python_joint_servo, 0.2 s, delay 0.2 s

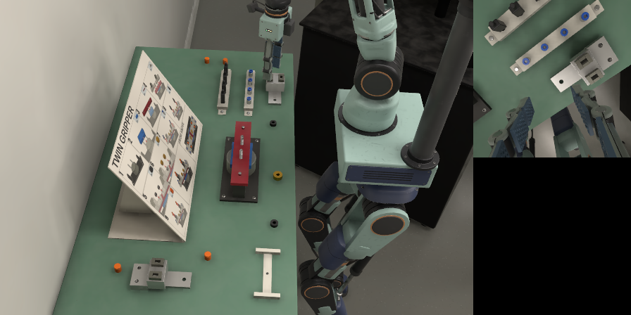R joints 12 15 -36 130 15 39 -38, 277 -242 141, 0 2 -100, -35 -94 -2, 56. Torso joints 418. Base. Camera 306 1075 1144, 4 -69 -73, -100 -7 1
arm.servo_j([0.206, 0.254, -0.634, 2.276, 0.258, 0.689, -0.666])
arm.gripper.move(0.056)
torso.move(0.418)
base.move(0.000, 0.000, 0.000)

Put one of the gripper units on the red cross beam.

arm.servo_j([0.417, 0.377, -0.568, 2.191, 0.343, 0.657, -1.149])
